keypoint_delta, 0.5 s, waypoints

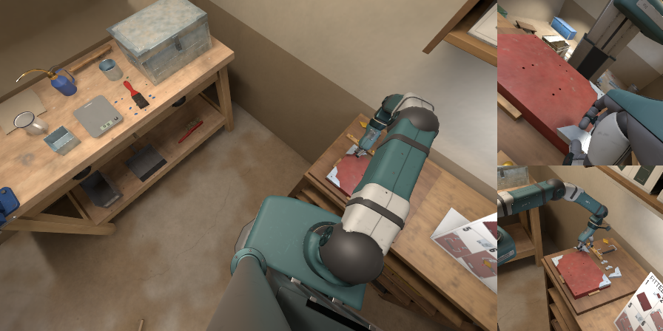R 512 837 392, 6 100 -6, -66 -1 -75, 11, tips 17 28 107, 18 63 108, 6 45 63. Camera 907, 0 93 36, 100 0 0

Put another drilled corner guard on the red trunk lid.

R501520496493500493507500509t500503498i501495498m500500500
